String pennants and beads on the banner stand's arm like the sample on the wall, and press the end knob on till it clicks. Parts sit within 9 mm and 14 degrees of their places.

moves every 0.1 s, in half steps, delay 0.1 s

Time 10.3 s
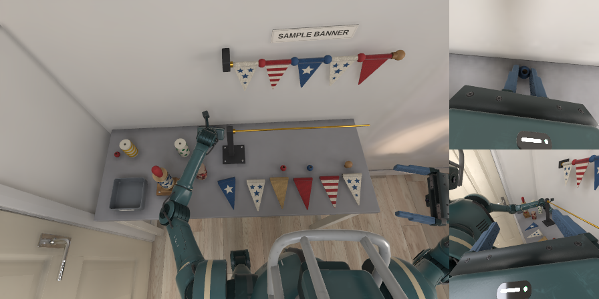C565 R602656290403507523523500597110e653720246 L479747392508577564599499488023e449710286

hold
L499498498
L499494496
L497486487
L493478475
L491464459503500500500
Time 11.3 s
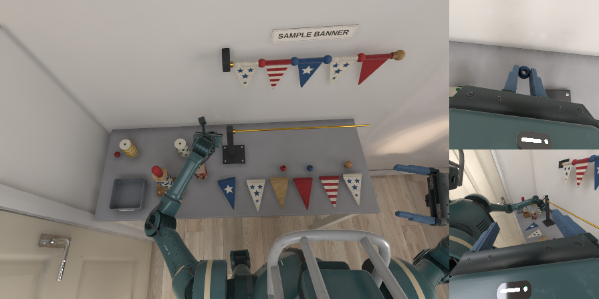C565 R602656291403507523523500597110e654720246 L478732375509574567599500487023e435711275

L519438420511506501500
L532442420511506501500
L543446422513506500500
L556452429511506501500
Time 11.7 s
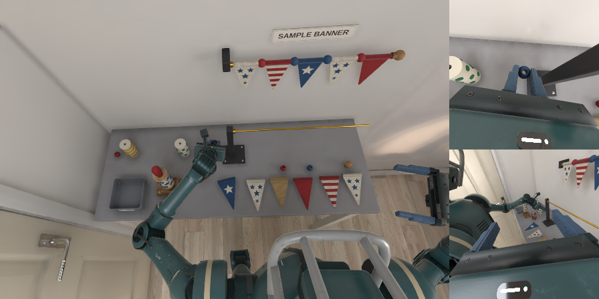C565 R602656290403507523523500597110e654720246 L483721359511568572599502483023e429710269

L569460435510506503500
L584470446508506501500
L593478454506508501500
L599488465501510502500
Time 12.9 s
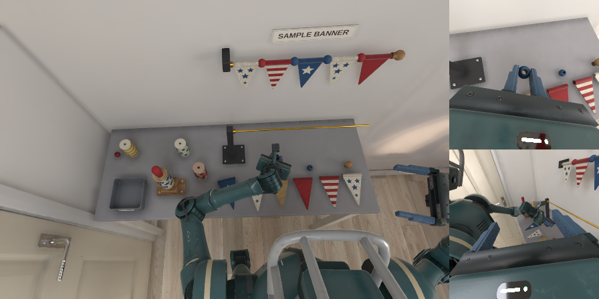C565 R602656291403507523523500597110e654720247 L544721343526571566591504459023e461714290

L579568515489512499500
L567572515492510499500e544504504
L555574513493506500500e532496506
L539566511494502499500e526502501
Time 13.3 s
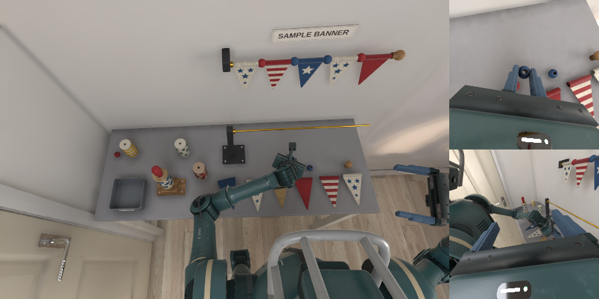C565 R602656290403507523523500597110e654720247 L561736346531576558587501452023e474715292

L526552508
L514536505499502498500
L508520501
L503510500
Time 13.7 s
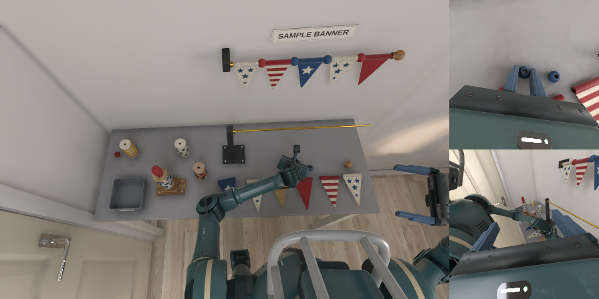C565 R602656291403507523523500597110e654720247 L566746348532577556587500450023e479717291

hold
hold
L498500501
L498500501500500500529
hold
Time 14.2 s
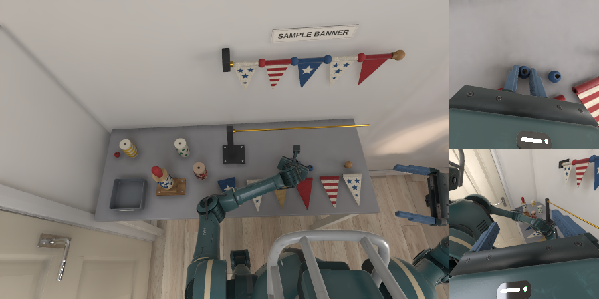C565 R602656290403507523523500597110e654720247 L567747348532577556587500450023e479717291

L500500500
hold
hold
hold
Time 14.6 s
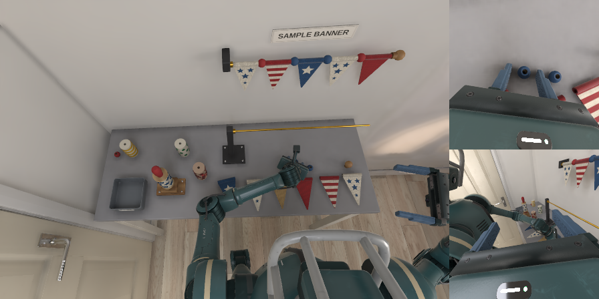C565 R602656290403507523523500597110e654720247 L566747348532577556587500450052e479717291

hold
L497496500
L494490499500498500500
L489480499
L483468498499498498500
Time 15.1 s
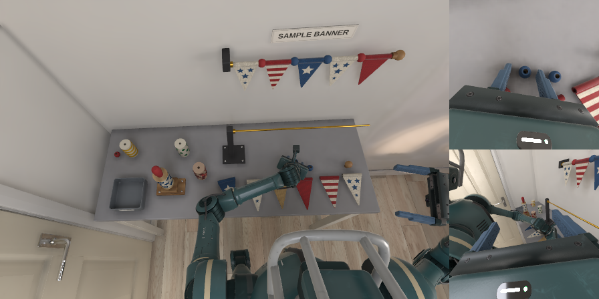C565 R602656290403507523523500597110e654720247 L566745348532577556587500451052e479717291

L475458497499496498500
L469454496497496500500
L459448496497496500500
L445442497494494499500
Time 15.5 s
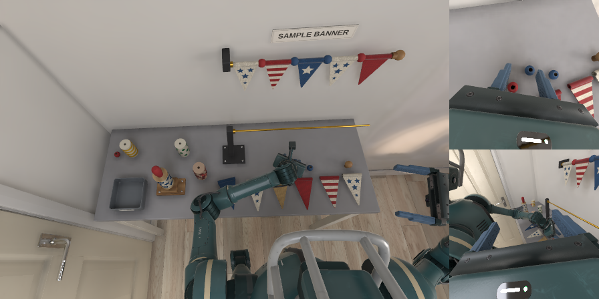C565 R602656290403507523523500597110e654720247 L560736347531577556588498453052e474714292

L428438498492492496500
L415438497489492496500
L408444498486492495500
L404448500486494495500
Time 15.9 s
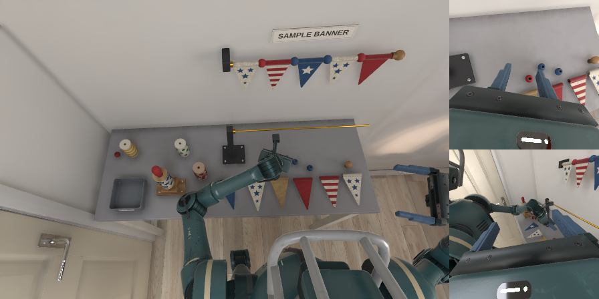C565 R602656290403507523523500597110e654720247 L543722346530580552591493458052e463710293

L403452501484494495500
L400456501484494495500
L397462501484492495500
L394466500484492495500
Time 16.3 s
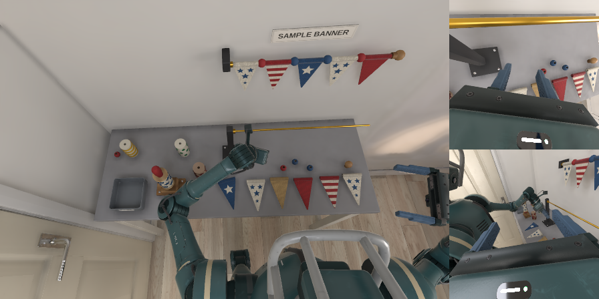C565 R602656291403507523523500597110e654720247 L521712346531584544592485464052e449705290

L394468500485494497500
L394472500483494498500
L393476501486492498500
L391480503489492499500
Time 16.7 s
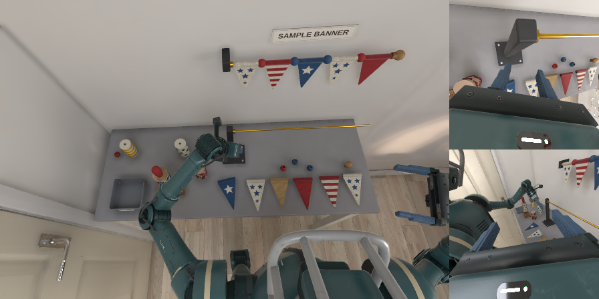C565 R602656291403507523523500597110e654720247 L495705345532588535593477472052e432698282

L391484503490492500500e459484466
L390486501491492502500
L388488502495490504500
L388492502499490506500
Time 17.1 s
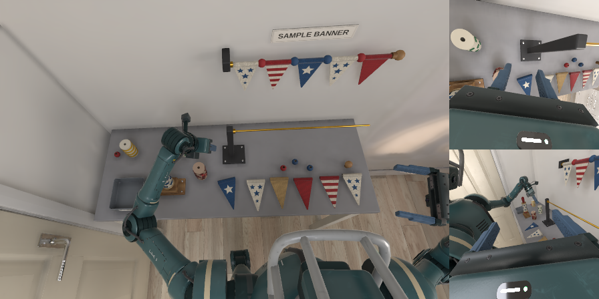C565 R602656291403507523523500597110e654720246 L473702345530590531595476479052e426695276

L388496502502488506500
L386498502505488506500
L386502502508488507500
L387506504509486508500
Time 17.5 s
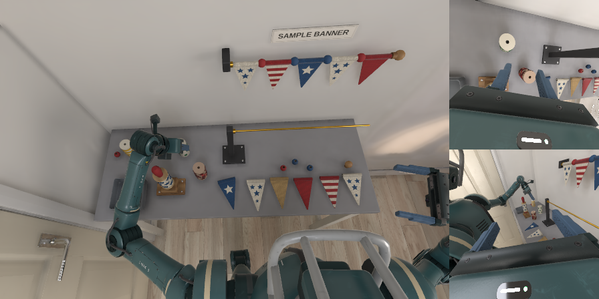C565 R602656290403507523523500597110e653720246 L448701346523590536597480486052e417691266

L387510504513484510500
L387514504516484511500
L387518504516484511500e477488447
L388524505516484511500e482492451
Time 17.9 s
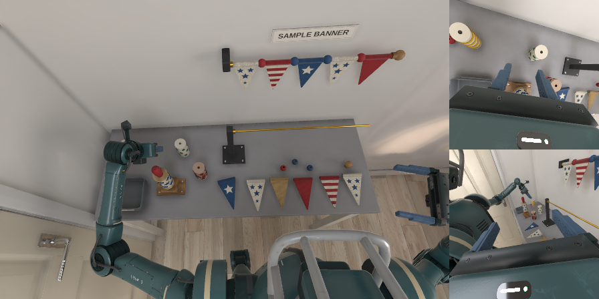C565 R602656290403507523523500597110e653720246 L424704346513587547599488496052e410687254

L389530507517484509500
L392534507517484509500
L396540509517484509500
L400548511517484509500
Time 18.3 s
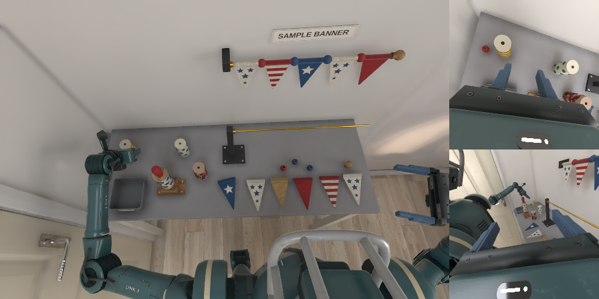C565 R602656290403507523523500597110e654720247 L397712348499580559600495509052e407685242

L408558515516484508500
L417562516513484507500
L435560517511488504500
L454548515507490502500
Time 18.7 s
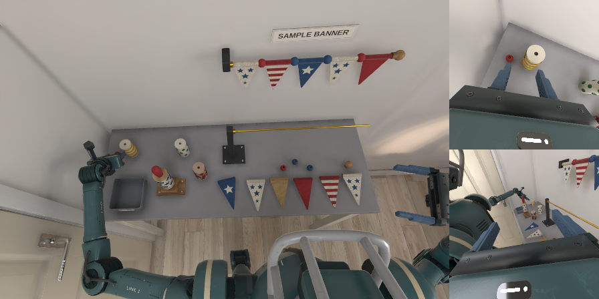C565 R602656290403507523523500597110e654720246 L380723351489574566598499518052e407688242

L476528508504494502500
hold
hold
hold
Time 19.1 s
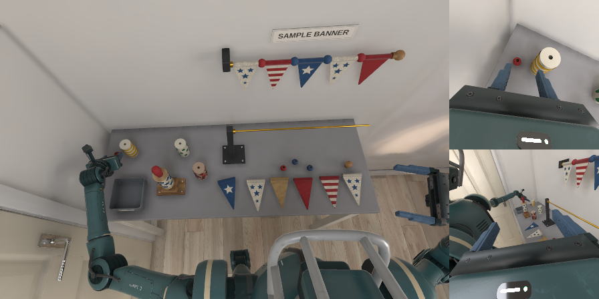C565 R602656290403507523523500597110e654720246 L375728352486572568598499522052e409691244

hold
hold
L487526510500496500500
L475550517503494500500
L477562523503494500500
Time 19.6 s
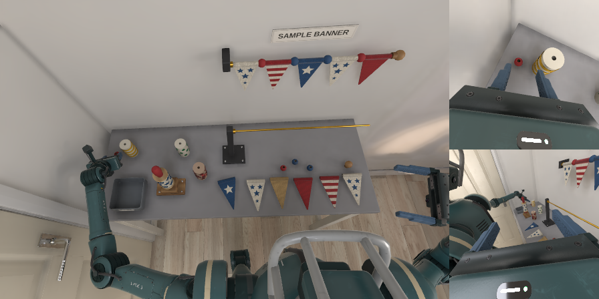C565 R602656290403507523523500597110e654720247 L373732353485572568597499523052e409693245

L481556522503494500500
L491532514
L498510504
hold
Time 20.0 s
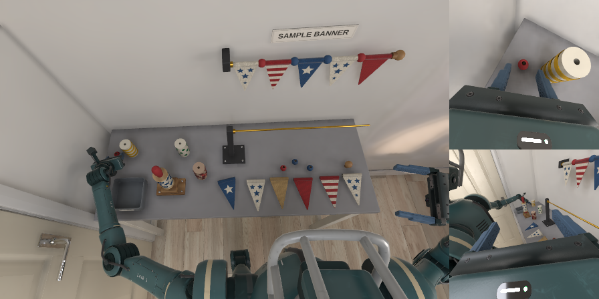C565 R602656291403507523523500597110e654720246 L370741357482571568596499526052e413699252

hold
L496512511498500501487
L491524522
L493528528
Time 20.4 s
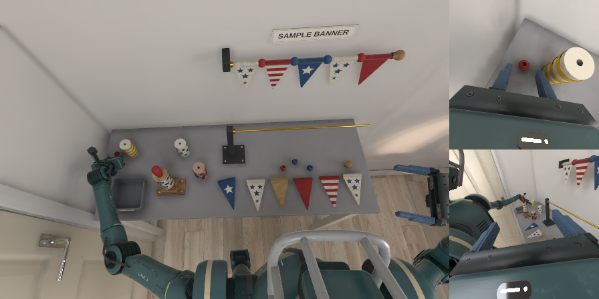C565 R602656290403507523523500597110e654720247 L369743359482571568596499526045e414699254

L494526525
L495520519
L497512512
hold
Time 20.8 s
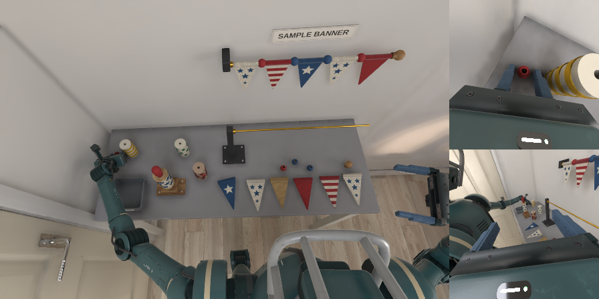C565 R602656290403507523523500597110e654720246 L368747363482571568596499526039e419701263

L500504503
hold
hold
L500504503500498500461
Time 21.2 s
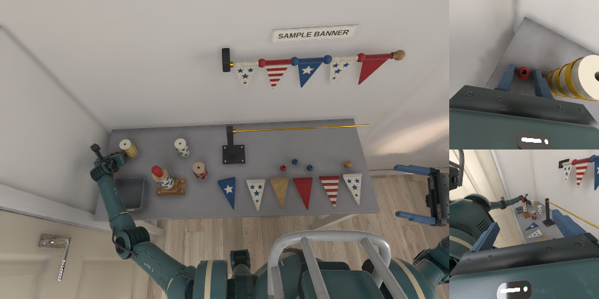C565 R602656290403507523523500597110e654720246 L368747364482571568597499526039e420700264

hold
hold
L497504500501500502500
hold
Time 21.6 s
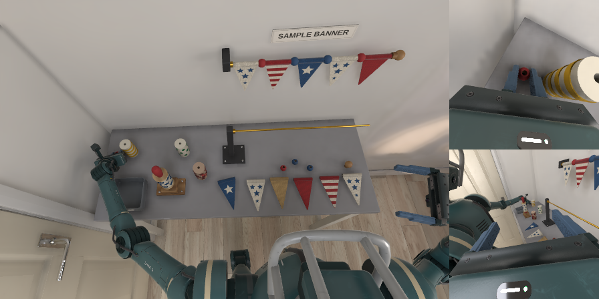C565 R602656290403507523523500597110e654720246 L368747364482570569596499527023e420701264

hold
L499504498
L499502498
L499498496
L500484493
L503466490
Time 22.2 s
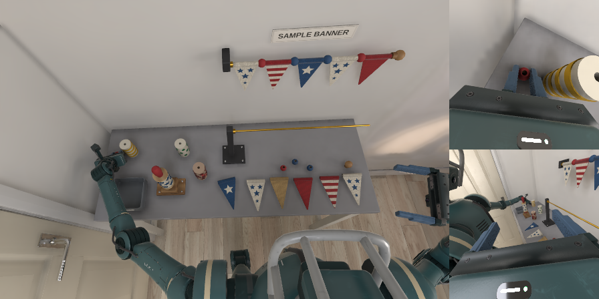C565 R601656291403507523523500597110e654720247 L368747364481571568596500527023e419700262

L505452486497500500500
L506442485
L514432482
L524422479498502501500
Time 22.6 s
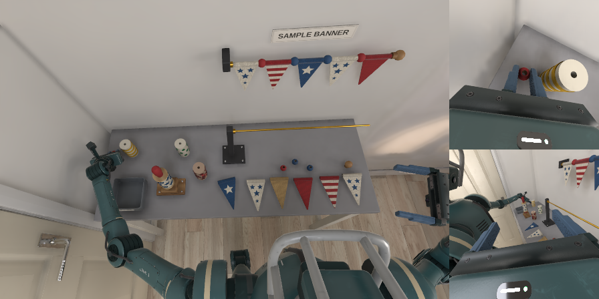C565 R602656291403507523523500597110e654720247 L369736360481571567596500527023e414696255

L539416475496504501500
L553416474496508501500
L566422475494514502500
L577430476493518500500
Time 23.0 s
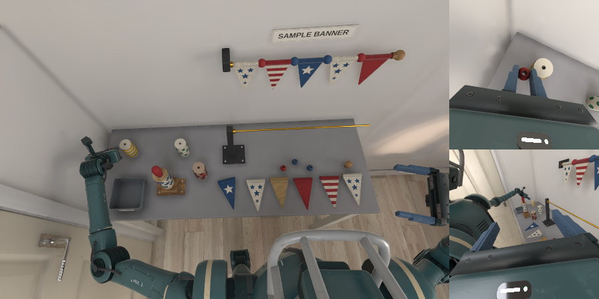C565 R602656290403507523523500597110e654720247 L377720356482573566597502524023e409690248

L587440479493520500500
L594448481493522500500
L599456485492522499500
L603462487492520499500e503504510
